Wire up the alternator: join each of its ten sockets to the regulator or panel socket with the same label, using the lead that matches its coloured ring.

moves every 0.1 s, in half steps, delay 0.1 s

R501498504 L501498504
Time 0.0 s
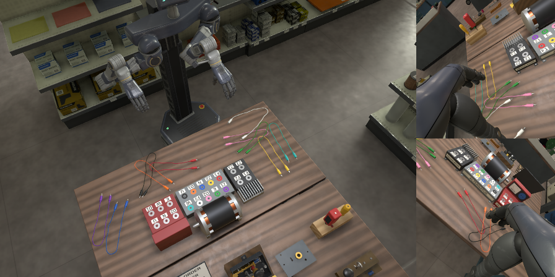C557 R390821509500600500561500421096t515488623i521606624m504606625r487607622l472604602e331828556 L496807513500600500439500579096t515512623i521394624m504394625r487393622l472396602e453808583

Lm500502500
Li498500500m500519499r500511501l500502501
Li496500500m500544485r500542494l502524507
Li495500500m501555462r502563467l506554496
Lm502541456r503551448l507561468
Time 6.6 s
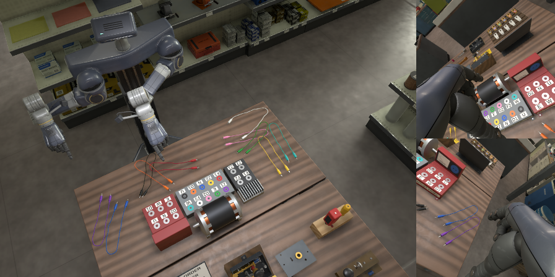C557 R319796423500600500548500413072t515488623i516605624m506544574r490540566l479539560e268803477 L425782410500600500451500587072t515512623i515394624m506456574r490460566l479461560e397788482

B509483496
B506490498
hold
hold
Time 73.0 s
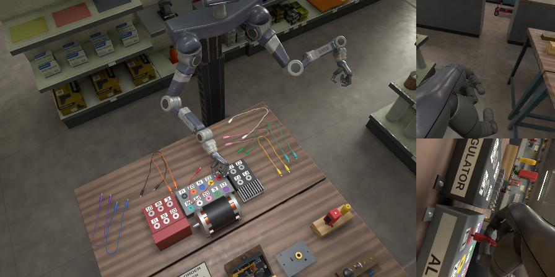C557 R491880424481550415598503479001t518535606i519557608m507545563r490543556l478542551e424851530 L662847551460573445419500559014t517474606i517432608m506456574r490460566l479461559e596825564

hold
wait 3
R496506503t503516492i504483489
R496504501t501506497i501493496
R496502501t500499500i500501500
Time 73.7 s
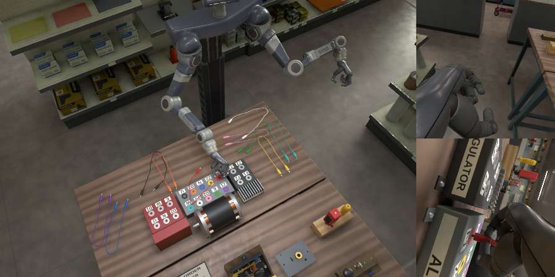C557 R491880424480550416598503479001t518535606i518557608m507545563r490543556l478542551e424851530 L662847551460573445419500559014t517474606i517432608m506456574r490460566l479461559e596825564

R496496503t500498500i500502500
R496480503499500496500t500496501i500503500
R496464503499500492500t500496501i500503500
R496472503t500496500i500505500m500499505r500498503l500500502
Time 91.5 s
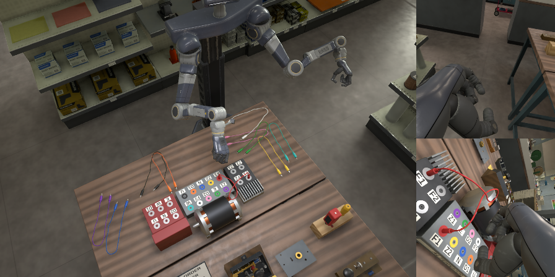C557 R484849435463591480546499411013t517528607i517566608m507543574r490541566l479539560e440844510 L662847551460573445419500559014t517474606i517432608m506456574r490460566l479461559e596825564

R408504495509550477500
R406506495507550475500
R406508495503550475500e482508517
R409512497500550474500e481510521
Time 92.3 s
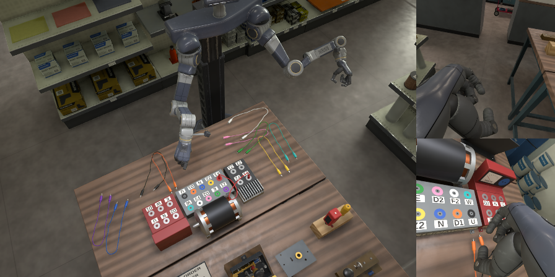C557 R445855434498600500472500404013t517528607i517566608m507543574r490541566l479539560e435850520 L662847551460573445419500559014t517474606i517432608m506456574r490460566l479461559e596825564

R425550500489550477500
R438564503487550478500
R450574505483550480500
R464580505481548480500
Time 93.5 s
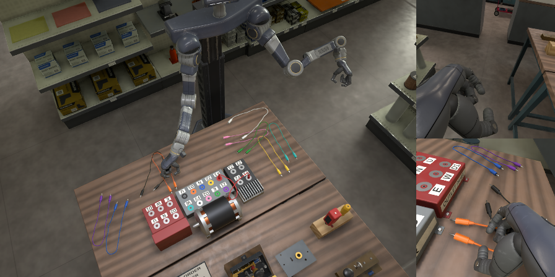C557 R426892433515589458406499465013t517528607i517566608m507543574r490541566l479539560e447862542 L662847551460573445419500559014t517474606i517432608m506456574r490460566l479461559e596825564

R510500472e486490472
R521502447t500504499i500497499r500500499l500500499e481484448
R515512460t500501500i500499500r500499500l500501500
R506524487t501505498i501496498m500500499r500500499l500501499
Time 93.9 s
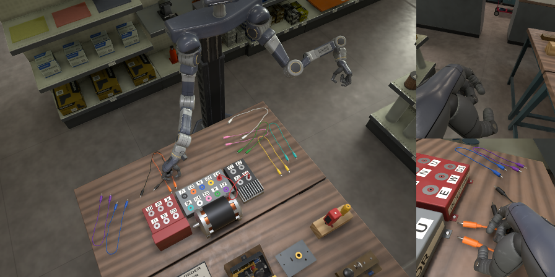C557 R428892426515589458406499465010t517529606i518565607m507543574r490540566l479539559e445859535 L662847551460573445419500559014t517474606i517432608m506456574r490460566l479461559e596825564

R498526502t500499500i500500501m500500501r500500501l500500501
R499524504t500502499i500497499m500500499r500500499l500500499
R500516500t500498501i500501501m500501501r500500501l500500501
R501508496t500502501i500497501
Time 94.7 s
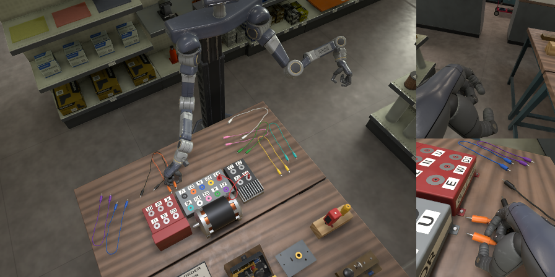C557 R429900425515589458406499465004t518533606i518560608m507544574r490540566l478539560e445859535 L662847551460573445419500559014t517474606i517432608m506456574r490460566l479461559e596825564

Rt500500499i500497498r500500499l501500499
Rt501505496i501494495m500500497r500500497l501500498
Rt501510493i502490493l501500497
Rt501511494m500500497r500500497
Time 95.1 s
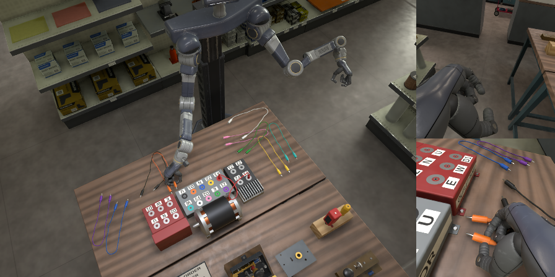C557 R429900425515589458406499465002t518534606i519557607m507544573r490540565l479539559e445859535 L662847551460573445419500559014t517474606i517432608m506456574r490460566l479461559e596825564

R498496502t501512495i502490496m500500497r500500497l500500497
R499480504t501511495m500500497r500500497
R499462506500498498500t501509496i501491496m500500497r500500497l500500498
R499440510500496498500t501506497i500494497m500500497r500500497l501501498
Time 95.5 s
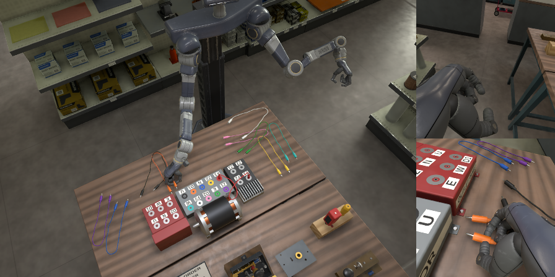C557 R429897425515589458406499465001t517535606i519557607m507544569r490540561l479540555e445859535 L662847551460573445419500559014t517474606i517432608m506456574r490460566l479461559e596825564

R498420512500492500500t501504498i501496498m500500497l501501498
R499396518500484500500i501496498m500500497r500501497l500501498
R497380525500476500500t501505498m500500497l500500498
R498376529500472500500i501495497l500501498e478492487
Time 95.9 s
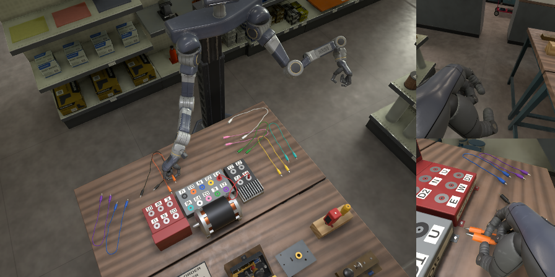C557 R429878428519589459410500457002t518534606i519557608m507544565r490541558l479541553e444859536 L662847551460573445419500559014t517474606i517432608m506456574r490460566l479461559e596825564

R498376531500472500500t501507497i501493497m500501498r500501499e471486478
R499376535500472500500t501508496i501492496l500501499e469480468
R499376535500472500500t501510495i501491496r499501499e466474456
R499376535502472500500t501511494i501491495r499501499e460466445
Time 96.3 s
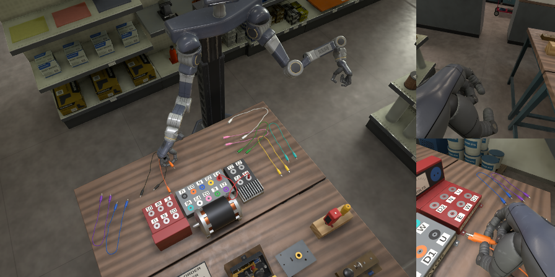C557 R430851435527589464421499439002t518534606i519557607m507545563r490541557l478542551e437856530 L662847551460573445419500559014t517474606i517432608m506456574r490460566l479461559e596825564

R501376534502470500500t501512494i502490494e455454438
R499374535500470498500t502512494r500501499e452442434
R499374533500472498500t502513494i502489494e452432430
R498374529500472500500e452418428
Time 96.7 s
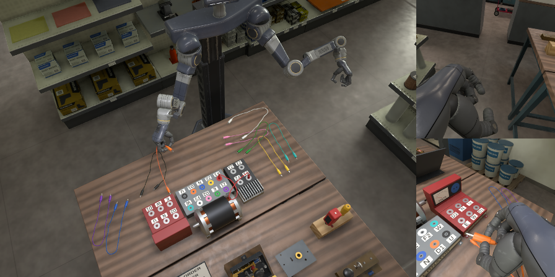C557 R430824443534589470436499423002t518535606i519557607m507545563r490542556l478542551e427844516 L662847551460573445419500559014t517474606i517432608m506456574r490460566l479461559e596825564

R499372522502472500500e448404433
R500370516502472498500e421386457
R497372510500472498500e406374481
R495372507500472500500e422372489
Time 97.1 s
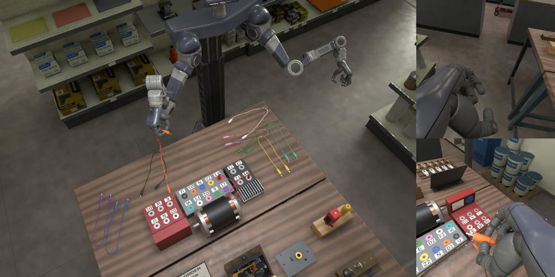C557 R431796447540589479453500411001t518535606i518557608m507545563r490543556l478542551e411820506 L662847551460573445419500559014t517474606i517432608m506456574r490460566l479461559e596825564

R499372504500472500500e442368492
R511372507500472498500e450368507
R524380515498474498500e458370520
R555412535498474498500e468398529 Le500500500
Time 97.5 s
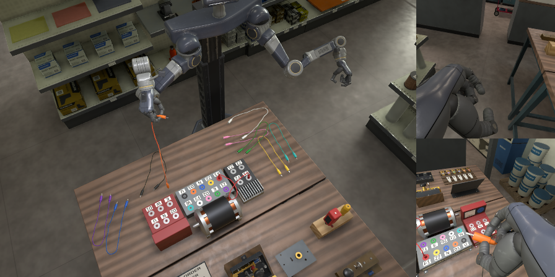C557 R432769448543589488473500404001t518535606i518557608m507545563r490543556l478542551e400791508 L661847551460573445419500559014t517474606i517432608m506456574r490460566l479461559e596825564

R586450553498472498500e474432532
R602484562500472498500e475456536
R608510566500472500500e475464540
R610522567500472500500e482470533
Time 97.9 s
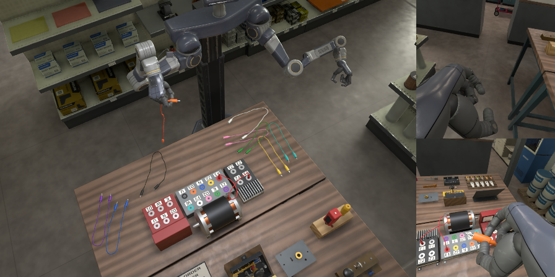C557 R450760459545589496493499400001t518535606i519557608m507545563r490543556l478542551e394779516 L662847551460573445419500559014t517474606i517432608m506456574r490460566l479461559e596825564

R608524566500472498500e501484504
R602534562500470500500e513508478
R588552554499470504500e518522469
R536576523497472519500e504536485
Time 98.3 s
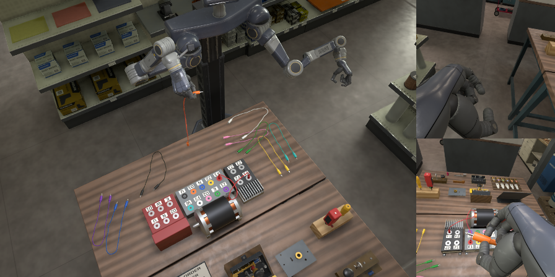C557 R473767473543590506514499401001t518535606i519557608m507545563r490543556l478542551e395778514 L662847551460573445419500559014t517474606i517432608m506456574r490460566l479461559e596825564

R479594491492474531500e492546503
R442598472489474538500e486552514
R430594463485474540500e483552523 Le500498500
R432594459483474539500e485552524
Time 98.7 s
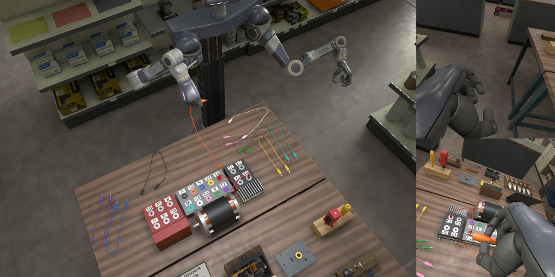C557 R468787470519598506534500406001t518535606i519557608m507545563r490543556l478542551e392789517 L662847551460573445419500559014t517474606i517432608m506456574r490460566l479461559e596825564

R437592454483476539500e489550522
R451590440479476537500e498552512
R468588428477474536500e510552499
R484584417477474536500e518542485
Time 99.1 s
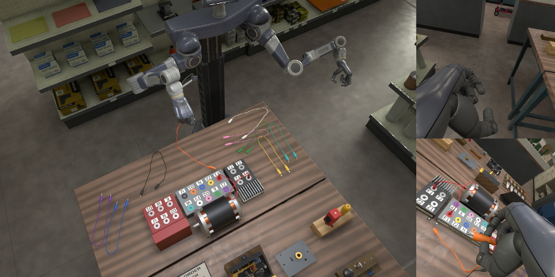C557 R454808457491599494551499414001t518535606i519557608m507545563r490543556l478542551e392800520 L661847551460573445419500559014t517474606i517432608m506456574r490460566l479461559e596825564

R497580409475474536500e518530481
R505578404470474532500e523532479
R508574402470476530500e523532479
R509574404468476531500e524530481
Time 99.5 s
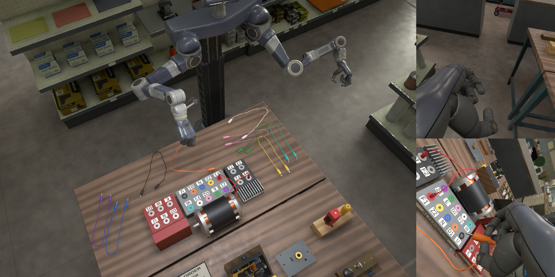C557 R453826436470591473567500426001t518535606i519557608m507545563r490543556l478542551e396807516 L662847551460573445419500559014t517474606i517432608m506456574r490460566l479461559e596825564

R509576406466474529500
R508582410465474525500
R506592416465474525500
R505604433463474523500
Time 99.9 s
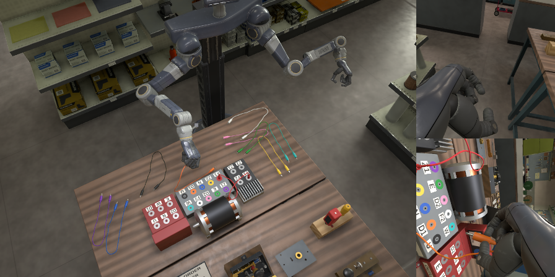C557 R454843415459574446580500439001t518535606i519557608m507545563r490543556l478542551e402817513 L662847551460573445419500559014t517474606i517432608m506456574r490460566l479461559e596825564

R504606455464476519500
R503568479477484511500
R501522496
hold
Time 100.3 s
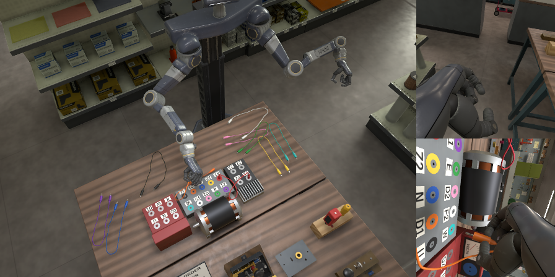C557 R455860406460556428587500451001t518535606i519557608m507545563r490543556l478542551e406827517 L661847551460573445419500559014t517474606i517432608m506456574r490460566l479461559e596825564

hold
hold
R500536498492494503500
R499570496485490506500
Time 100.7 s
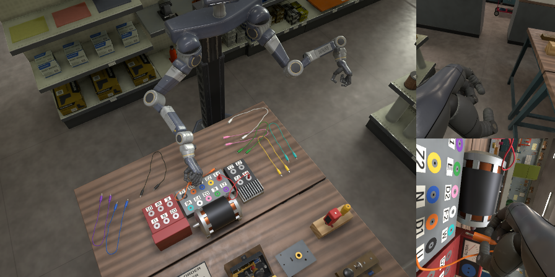C557 R455860405460556427588499452001t518535606i519557608m507545563r490543556l478542551e406829518 L662847551460573445419500559014t517474606i517432608m506456574r490460566l479461559e596825564

R500570500489494506500
R500548502496498503500
R500522502
R500506502
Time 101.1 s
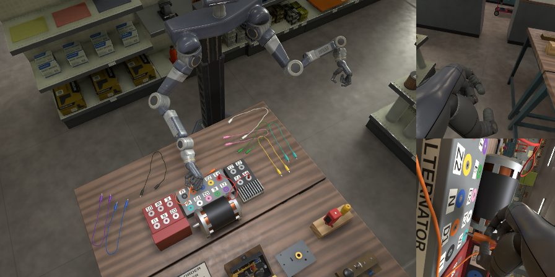C557 R455874405462550422590500455001t518535606i519557608m507545563r490543556l478542551e411837521 L662847551460573445419500559014t517474606i517432608m506456574r490460566l479461559e596825564

hold
hold
R500506502497500494500
R501514504495502491500
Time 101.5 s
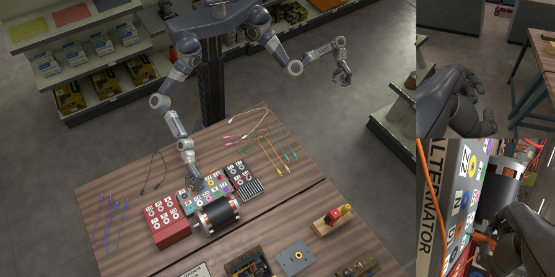C557 R455874405462550422590499456001t518535606i519557608m507545563r490543556l478542551e411838522 L662847551460573445419500559014t517474606i517432608m506456574r490460566l479461559e596825564

R499516504497502492500
R498512502
R498510502
R501510504
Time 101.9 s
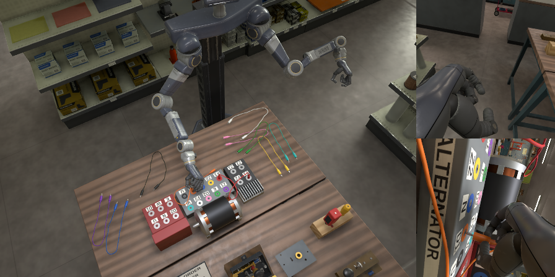C557 R455878405463550422589494455001t518535606i519557608m507545563r490543556l478542551e414841524 L662847551460573445419500559014t517474606i517432608m506456574r490460566l479461559e596825564

R498508502
hold
hold
R501502504t503515492i503486493r500501500
